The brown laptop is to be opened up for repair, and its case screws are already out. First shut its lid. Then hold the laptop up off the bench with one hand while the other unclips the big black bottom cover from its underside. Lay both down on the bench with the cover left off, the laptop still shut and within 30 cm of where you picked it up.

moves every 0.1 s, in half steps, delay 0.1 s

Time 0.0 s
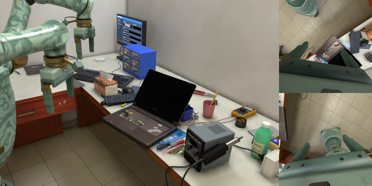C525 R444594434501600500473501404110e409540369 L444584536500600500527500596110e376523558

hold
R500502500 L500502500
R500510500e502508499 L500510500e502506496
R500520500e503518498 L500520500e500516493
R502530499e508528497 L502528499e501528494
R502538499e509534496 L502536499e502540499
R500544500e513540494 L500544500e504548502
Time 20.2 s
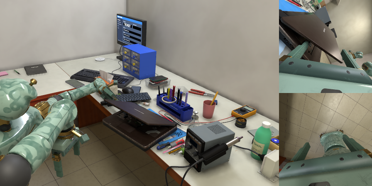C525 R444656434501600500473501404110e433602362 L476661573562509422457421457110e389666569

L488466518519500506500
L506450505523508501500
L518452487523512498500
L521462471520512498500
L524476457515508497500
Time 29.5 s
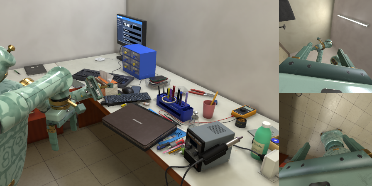C525 R443627434502600500473500404110e419572365 L459610507520453414454418534085e380663559

R502460499e485458506 L502462499501500502500e503466498
R502470499501500502500e488464504 L502470499e501468497
R502484499e492476503 L502482499501498502500e499480496
L503494498e501494494
Le502502496
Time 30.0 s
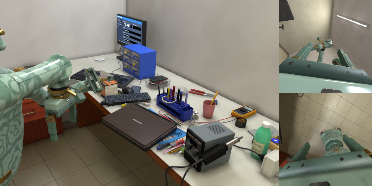C525 R443619434501600500473501404110e416562366 L459601507521454414455417534085e381655558

hold
hold
R499496498 L496498498496504501500
R502496496502500499500 L493500493489508502500
R505494494503502498500 L491502487482512503500
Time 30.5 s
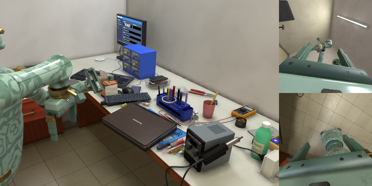C525 R444619433501600500473501404110e415562366 L459601506521453414456417535085e381656558

R505492494503502498500 L489504484476516504500
R505492494 L487504482470520506500
R504494495502500499500 L489504484468522507500
R504496495503500498500 L488504486470520506500
R502496496 L489504488470520506500
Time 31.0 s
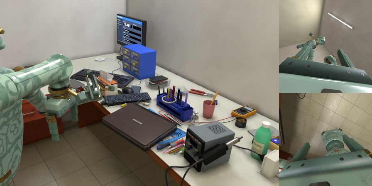C525 R445617432502600503472503404110e415562364 L457603502511435425467426559085e383663550

R502496496503502501500 L489506491468520507500
L491506494470520509500
R502498499502500499500 L492506496470522509500
R503496498 L493506497471520508500
R502496496502500499500 L494508499471520508500
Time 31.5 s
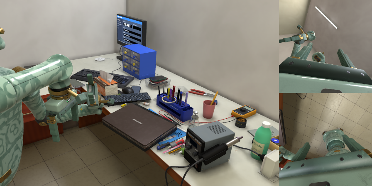C525 R446617431503600505472505404110e415563363 L455605500504416445486445582085e383671538

R502496496 L496510501470520509500
R501496497502502499500 L498512504470520509500
R501496497503502498500 L499514506470520509500
R501496497 L501514509471520510500
R502496496503500501500 L501516509469520512500
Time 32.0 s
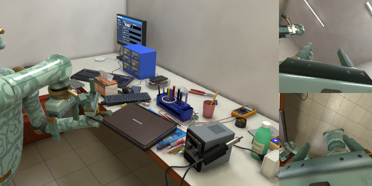C525 R447616430504600507471508405110e414563361 L454608500503405470507470595085e382676527

R503496498503500501500 L504520509469518512500
R501496497 L505522511469518512500
R501496497502500499500 L507524514471518510500
R501496497503500498500 L510528515469518512500
R502496496 L512530514469518512500
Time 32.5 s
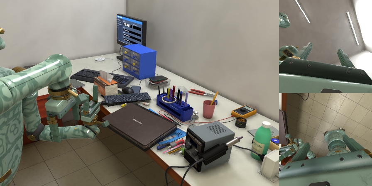C525 R448615429504600509471510405110e414563359 L456614503511401497526500597085e378679517

R502494496503502501500 L512534514469518512500
R501494497504502499500 L513536515470516513500
R501496497 L515540514469516514500
R501494497502500499500 L516544516469516514500
R501494497502500499500 L517546515469516514500
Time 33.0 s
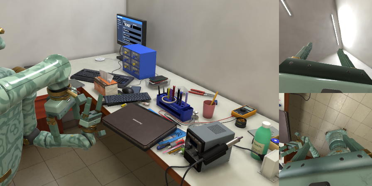C525 R448614429505599512470513405110e413564357 L459623506523405520538528588085e375680509

R501494497503500498500 L517550515469516514500
R502494496504500499500 L517552515470514516500
R502494496504502499500 L519556514470514516500
R501494497 L519558514470514516500
R501494497504500499500 L519562514469514519500
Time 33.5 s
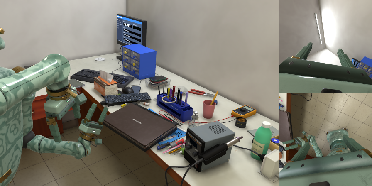C525 R449613428506599514470516406110e413564355 L464637510540419542543557570085e370680504

R501494497504500499500 L519566514469512519500
R502496496 L521568512469512519500
R501496497502500499500 L522570514469512519500
L520574515469510522500
R500498500502500499500 L520574515472510522500
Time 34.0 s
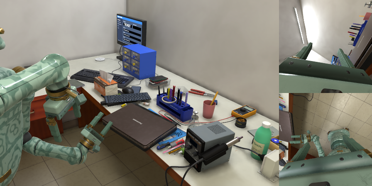C525 R449612427507598517470518406110e412564353 L470655514559441556539581545085e367680501

R500500500 L521576517472508522500
L521578520471508525500
L520574522472506527500
L520566525475504524500
L516550520482504520500
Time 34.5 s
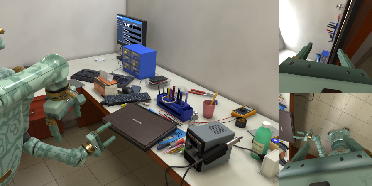C525 R449612427508598518470520407110e412565353 L476678519574475563520597516085e366679501

L512532514489502512500
L506516508495502506500
hold
hold
hold
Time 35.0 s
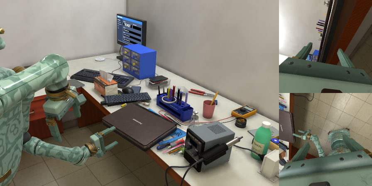C525 R449612427508598518470520407110e412565353 L479686522577488563510599506085e366680502

hold
L510496510
L524496520501498502500
L539494532503498501500
L546492539
L543492538
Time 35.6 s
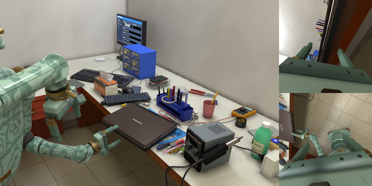C525 R449612427508598518470520407110e412565353 L484685526576488563510599507085e371680503

L537492533
L531494527
L525496522
L514496513
hold
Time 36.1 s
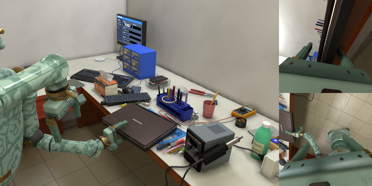C525 R449612427508598518470520407110e412565353 L494683535576487563510599508085e380681507

hold
L500500500500500500492
L500500500
hold
L499498498500500500492
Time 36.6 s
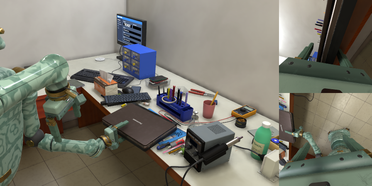C525 R449612427507598518470520407110e412565353 L495683535576488563510599507077e381681508

hold
L500498500500500500492
hold
L498500501500500500492
hold
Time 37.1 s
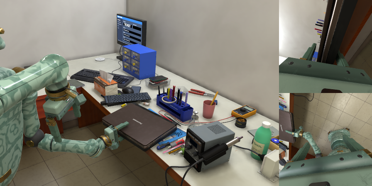C525 R449612427508598518470520407110e412565353 L495683535576488563510599507052e381681508

L498500501500500500492
L500498500
L500498500500500500492
hold
L499496498502500499492
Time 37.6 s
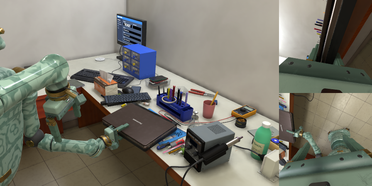C525 R449612427507598518470519407110e412565353 L495684535576488563509599507041e380681507

hold
L499496498505500497492
hold
hold
hold
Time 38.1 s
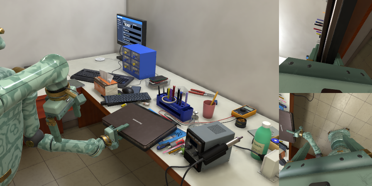C525 R449612427508598518470519407110e412565353 L495684535577490563509599506040e380681507

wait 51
R501496497503502501460 L497480495508500497500
R503492493504502499460 L495466489514500495500
R503490491506500498460 L495450482523500484500
R500490493505500497467 L494444477529500472500
R500492493505502497500 L493444473530498470500
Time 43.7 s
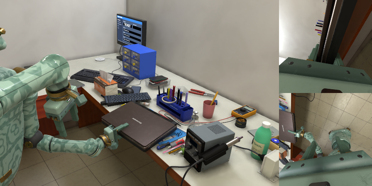C525 R451611426508598521469522407064e411565351 L494680533576485563509599512040e380681506

R503492493506502498500 L495446465532498468500
R503490491506502498500 L494446456532498466500
R503490491506502498500 L493450451533498467500
R502490492506502498500 L492452450533498470500
R503488491506502498500 L492454447533498470500
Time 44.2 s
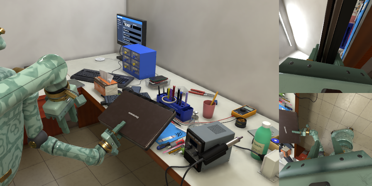C525 R452609424510596525468527409040e410566348 L492670523565452558532588537040e386681505

R502488489506502498500 L492454442533496470500
R502488489508500497500 L491456438534496472500
R502488489508500497500 L490460436532496473500
R502486489505502497500 L489462435532494473500
R503486491505502497500 L488462433532494473500
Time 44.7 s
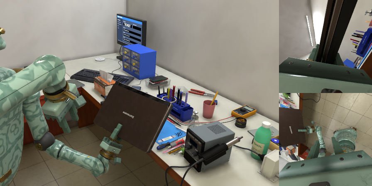C525 R453606422512594531468533411040e409568344 L489663509550426546546567559039e396681500

R505484489508502497500 L488462433532494476500
R504484488508502497500 L488464433533494477500
R503484486506502498500 L487466431533494477500
R503484486506502498500 L485466433532494480500
R504484488508502497500 L486468434531494481500
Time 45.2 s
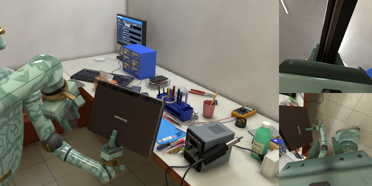C525 R455602418515592536467539414040e407569340 L485655489525406522552532579039e407678495

R504484488508502497500 L483468434532494480500
R505482487508502497500 L483468434532494480500
R504482488508502497500 L482470435532492483500
R504484488508502497500 L480470436532492483500
R504484488508502497500 L480468436532494483500
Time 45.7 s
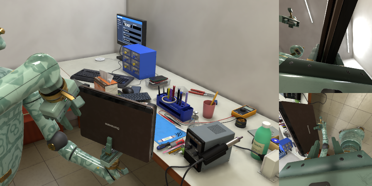C525 R457598415518589543467546418040e405570337 L480650471506401492547496588039e412676495

R502484489508502497500 L480468439530496484500
R502488492508504497500 L478468440529496482500
R503490493508504497500 L476468441529496482500
R502492496507502495500 L478466440527496483500
R502494499507502495500 L480468443524498486500
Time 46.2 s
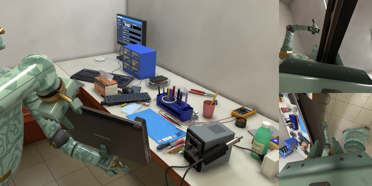C525 R459595412521585548466553422040e403572334 L475645454492409459539460583039e413676500

R500496500506502498500 L485472457515500487500
R498498501 L489476474506502491500
R497500502502500499500 L494478492498502497500
L496482498
R496498501
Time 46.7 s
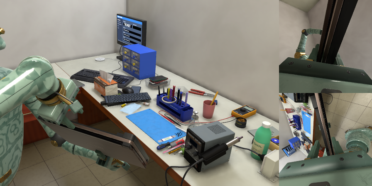C525 R460594412523582552466557425040e403574332 L472641443484420442533441573039e414675502

hold
L498488501494500502500
hold
R496496501
R494496502
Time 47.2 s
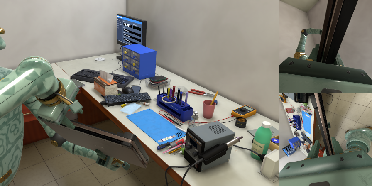C525 R460594412523582552466557425040e403574332 L472641443484420442534441573039e414675502

R494496502
hold
hold
R496498501
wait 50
R496500501
R499510506
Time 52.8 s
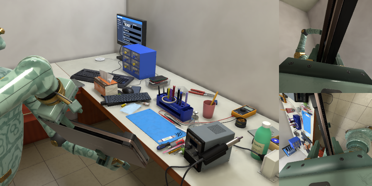C525 R459594412523582552466557425040e402574332 L472641444484420443534441573039e414675502

R501522512
R504540519502500499500
R504550524
R504548524
R504538524502500499500
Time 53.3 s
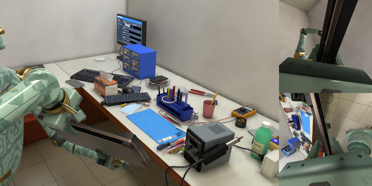C525 R461604416523582552466557425040e405578332 L472641444484420443534441573039e414675502

R504532524
R505530521
R504526517
R503520515
R500508510
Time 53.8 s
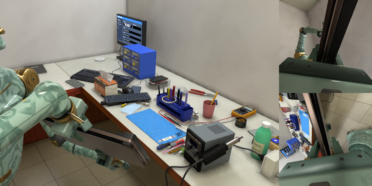C525 R463613422523582553466558426040e409583335 L472641444484420443534441573039e414675502

hold
R497498499
R497498499500500500460
hold
hold
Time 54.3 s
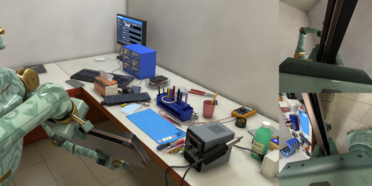C525 R464614423523582553466558426016e410583335 L473641444484419443534441574039e414675502

hold
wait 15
L496488498496500501540
L496488498496500501540
L496492498496500501540
L497500502498500501516
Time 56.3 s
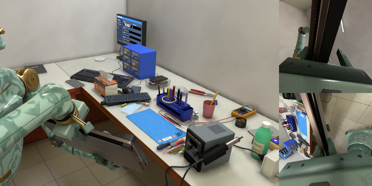C525 R463616422521584549465554423017e410583336 L472639443484418445534443575088e414675501

hold
L497500499
hold
hold
hold
L497508507
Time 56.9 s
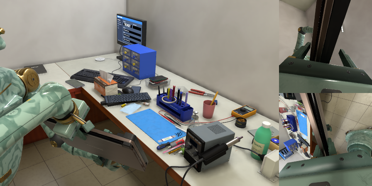C525 R464615423522584550465555424017e410582337 L472640443485418445534443575095e413676501

L500522514
L503540525
L505558535
L505562538504502502500
L505556535511504505500
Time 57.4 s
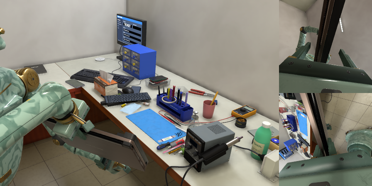C525 R464615423522583550465555424017e410582337 L474651450485418444534443575095e416674504

L508536529520508508500
L509514523528510512500
L511496519532512514500
L514488520533512516500
L520482522533512516500
